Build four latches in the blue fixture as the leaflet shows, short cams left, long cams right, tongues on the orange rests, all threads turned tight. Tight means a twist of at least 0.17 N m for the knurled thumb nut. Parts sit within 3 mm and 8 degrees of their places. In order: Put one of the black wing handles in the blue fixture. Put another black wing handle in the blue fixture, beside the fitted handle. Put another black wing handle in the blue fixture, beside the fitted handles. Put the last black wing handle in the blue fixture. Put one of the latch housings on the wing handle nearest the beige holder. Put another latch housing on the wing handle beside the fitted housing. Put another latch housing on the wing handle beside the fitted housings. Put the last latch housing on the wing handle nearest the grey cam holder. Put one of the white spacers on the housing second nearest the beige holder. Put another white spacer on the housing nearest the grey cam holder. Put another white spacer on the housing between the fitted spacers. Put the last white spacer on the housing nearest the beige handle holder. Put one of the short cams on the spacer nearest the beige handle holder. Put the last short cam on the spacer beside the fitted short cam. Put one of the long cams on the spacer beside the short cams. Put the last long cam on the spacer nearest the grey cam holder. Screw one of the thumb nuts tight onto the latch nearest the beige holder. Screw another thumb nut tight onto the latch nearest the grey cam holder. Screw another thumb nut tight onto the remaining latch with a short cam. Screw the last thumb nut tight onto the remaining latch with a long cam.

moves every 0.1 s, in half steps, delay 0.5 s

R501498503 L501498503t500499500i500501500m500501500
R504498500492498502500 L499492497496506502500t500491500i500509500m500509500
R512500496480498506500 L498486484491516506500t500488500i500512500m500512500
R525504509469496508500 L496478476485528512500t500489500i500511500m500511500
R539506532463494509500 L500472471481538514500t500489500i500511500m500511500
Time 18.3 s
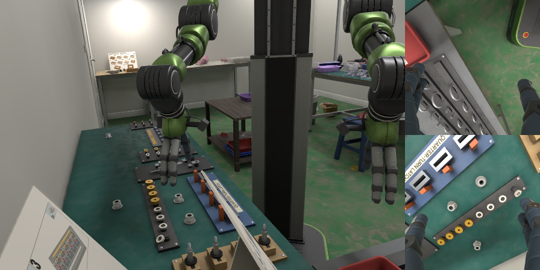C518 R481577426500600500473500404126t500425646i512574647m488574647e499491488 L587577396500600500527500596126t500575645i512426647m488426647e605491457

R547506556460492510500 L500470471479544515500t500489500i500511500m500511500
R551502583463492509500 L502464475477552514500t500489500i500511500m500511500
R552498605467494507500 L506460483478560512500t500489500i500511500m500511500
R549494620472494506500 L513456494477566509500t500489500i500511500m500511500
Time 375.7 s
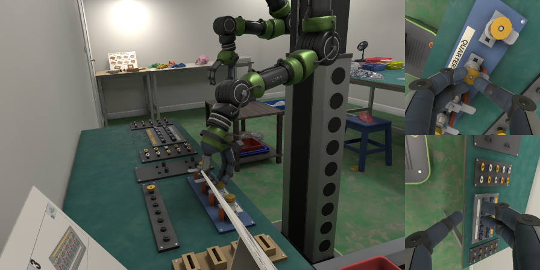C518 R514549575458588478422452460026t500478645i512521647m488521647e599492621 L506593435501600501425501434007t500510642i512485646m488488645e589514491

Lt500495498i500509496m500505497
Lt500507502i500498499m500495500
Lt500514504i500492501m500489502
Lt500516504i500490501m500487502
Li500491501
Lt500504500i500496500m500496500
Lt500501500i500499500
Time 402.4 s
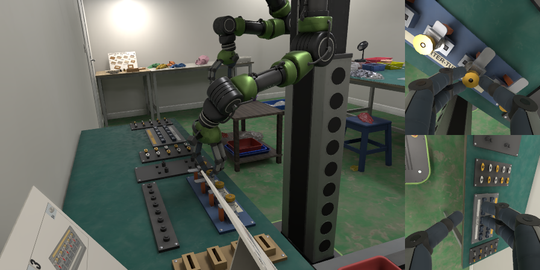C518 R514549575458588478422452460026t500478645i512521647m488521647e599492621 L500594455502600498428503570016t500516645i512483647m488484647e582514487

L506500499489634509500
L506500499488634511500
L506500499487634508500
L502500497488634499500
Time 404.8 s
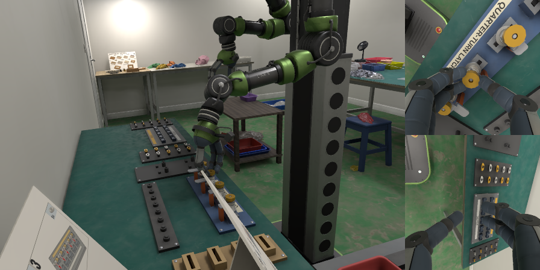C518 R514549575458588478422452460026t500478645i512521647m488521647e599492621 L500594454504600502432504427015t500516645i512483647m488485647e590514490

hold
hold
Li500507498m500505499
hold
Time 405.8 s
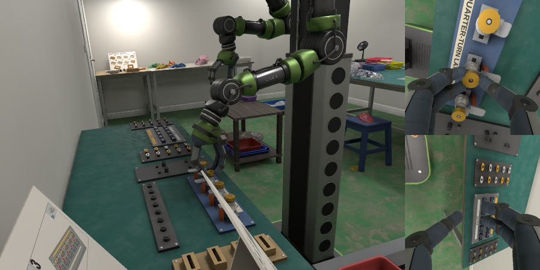C518 R514549575458588478422452460026t500478645i512521647m488521647e599492621 L500594454501600501412502453016t500517645i512483647m488484647e592514491

L501498498500432500500t500502500i500498500m500498500
L503498500498400499500t500503500i500497500m500497500
L501498498498380499500t500504500i500496500m500496500
L501498498497368500500
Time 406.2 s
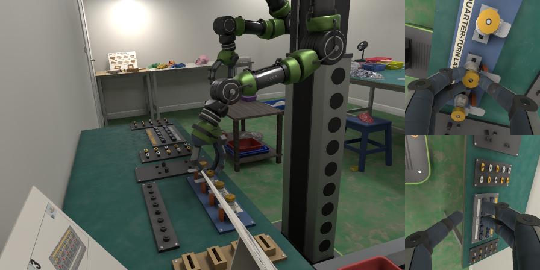C518 R514549575458588478422452460026t500478645i512521647m488521647e599492621 L500594454501600501412502452016t500517645i512483647m488484647e592514491

L500498497497360500500
L501498498497358500500m500498500
L501498498498356499500m500499500
L502498501501356498500
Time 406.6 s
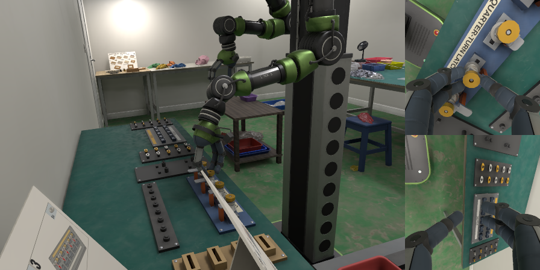C518 R514549575458588478422452460026t500478645i512521647m488521647e599492621 L500594454502600502438503422022t500520646i512481647m488482647e591514490

L503498502501356498500
L505500503500356500500
L505500503502358501500
L505500503503358510500
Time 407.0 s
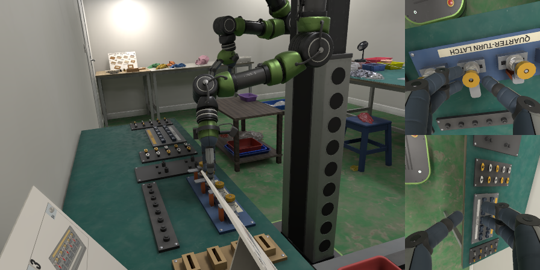C518 R514549575458588478422452460026t500478645i512521647m488521647e599492621 L500594453499600502514502401027t500522646i512478647m488478647e581514487

L504498505503358517500
L504498505503356517500
L504498505508356510500
L500498503510358500500
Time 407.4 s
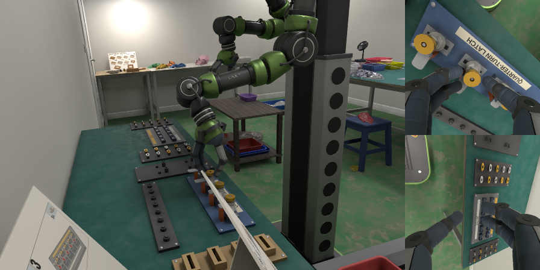C518 R514549575458588478422452460026t500478645i512521647m488521647e599492621 L501594454497600500583503444027t500522646i512478647m488478647e569513484

L499498502515358489500
L497498500514358488500
L497500500511358491500
L499500502506358495500
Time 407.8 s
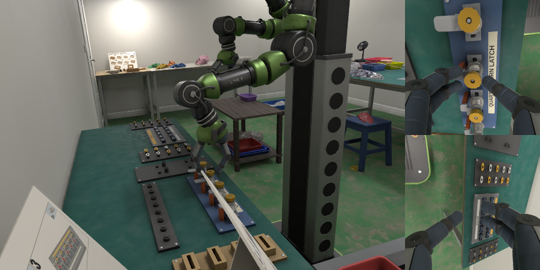C518 R514549575458588478422452460026t500478645i512521647m488521647e599492621 L501594454490599495596511525027t500522646i512478647m488478647e567513482

L502498501503356500500
L502498501502356501500
L502498501500356503500
L500498500499358502500
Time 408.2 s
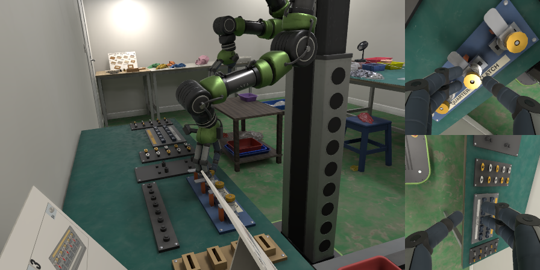C518 R514549574458588478422452460026t500478645i512521647m488521647e599492621 L500594454497600496546504589027t500522646i512478647m488478647e566513479

L498498499499358502500
L498500499499362502500
L500500497498368503500
L500500497496378502500
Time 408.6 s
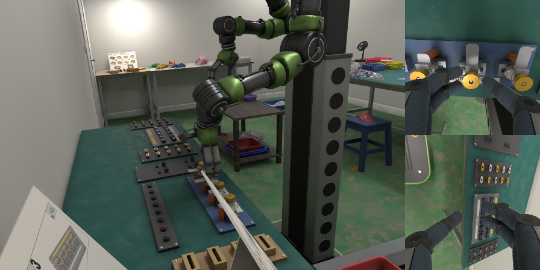C518 R514549574458588478422452460026t500478645i512521647m488521647e599492621 L500594454502600498465502594027t500522646i512478647m488478647e574514482

L500498497496388502500
L498496499496412502500
L498498499498448503500
hold
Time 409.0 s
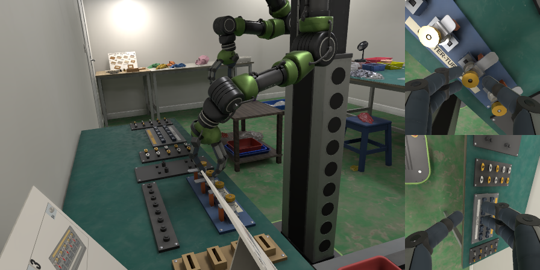C518 R514549575458588478422452460026t500478645i512521647m488521647e599492621 L500594454503600500407503537027t500522646i512478647m488478647e585514489

hold
hold
hold
hold
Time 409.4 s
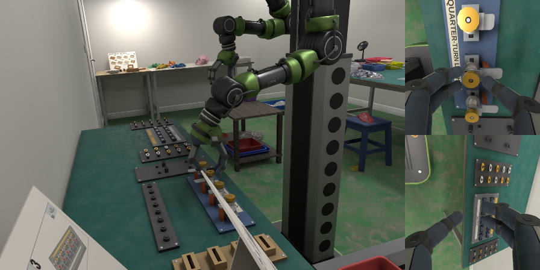C518 R514549575458588478422452460026t500478645i512521647m488521647e599492621 L500594454503600501403503477027t500522646i512478647m488478647e591514492

hold
L502500501
L503500502
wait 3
Lt500495500i500505500m500505500
Li500506500m500506500
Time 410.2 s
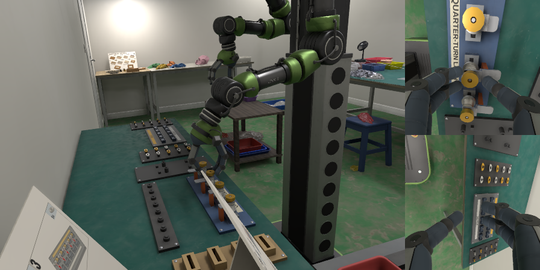C518 R514549575458588478422452460026t500478645i512521647m488521647e599492621 L500594454502600501404502472027t500522646i512478647m488478647e592514492

Lt500495500
Lt500494500i500506500m500506500
Lt500499499i500502499m500501499
Lt500496498i500504498m500503498
Lt500493496i500506497m500506497
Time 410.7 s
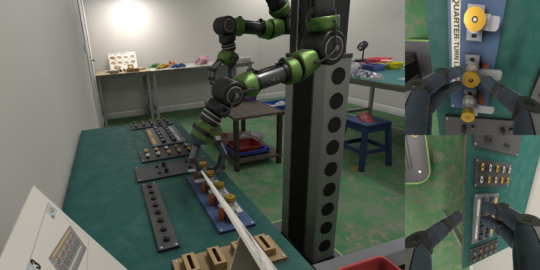C518 R514549575458588478422452460026t500478645i512521647m488521647e599492621 L500594454502600501404502472026t500522646i512479647m488479647e592514492

Lt500490496i500508497m500507497
L500498500500504500500t500491497i500507498m500507498
L500498500500530500500
L502498501500562500500
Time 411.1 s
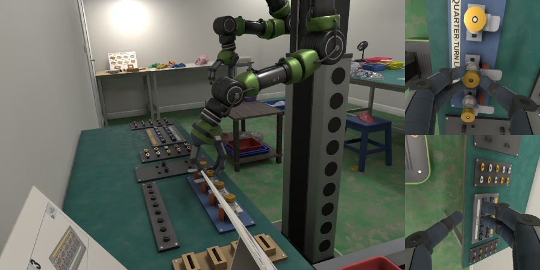C518 R514549575458588478422452460026t500478645i512521647m488521647e599492621 L500594454502600501404502472018t500518646i512483648m488483647e592514492

L500498503500592500500
L499498502500610500500
L499498502502622501500
L499498502502630501500
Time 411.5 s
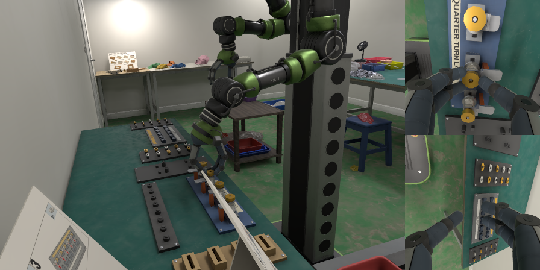C518 R514549575458588478422452460026t500478645i512521647m488521647e599492621 L500594454502600501404502473016t500517645i512483647m488484646e592514492

L499498502502634501500
L499498502502634501500
L502498501502634501500
L502498501503634500500
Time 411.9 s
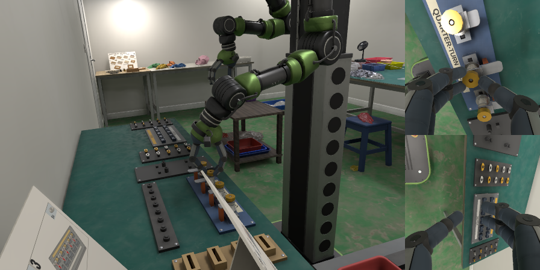C518 R514549575458588478422452460026t500478645i512521647m488521647e599492621 L500594454503600499401503517016t500517645i512483647m488484646e589514491

L504498501501634498500
L503498500501634498500
L506498499496634502500
L506498499490636508500
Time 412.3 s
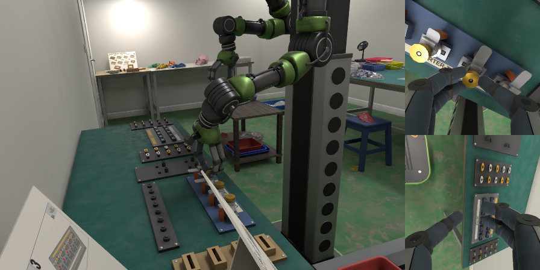C518 R514549574458588478422452460026t500478645i512521647m488521647e599492621 L500594455501600498440503580016t500517645i512483647m488484646e580514486

L507500500488634511500
L506498499486634510500
L504498498487634501500
L501498498490634493500
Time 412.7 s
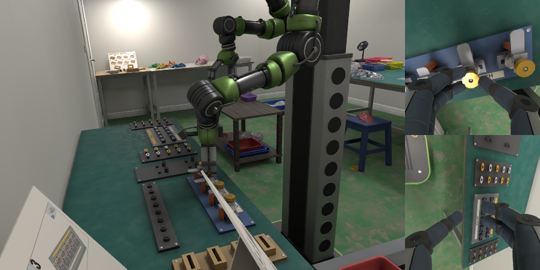C518 R514549574458588478422452460026t500478645i512521647m488521647e599492621 L500594455499600498515502599016t500517645i512483647m488484646e570513480

L500498497495634487500
L498498496498636482500
L498498496500636483500
L500498497498634489500
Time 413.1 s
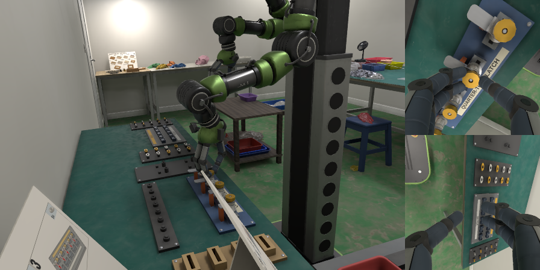C518 R514549575458588478422452460026t500478645i512521647m488521647e599492621 L501594454490599496580510559016t500517645i512483647m488484646e568513481

L501498498498634496500
L501498498498634499500t500493498i500508497
L501498498498634499500
L500498500500634500500
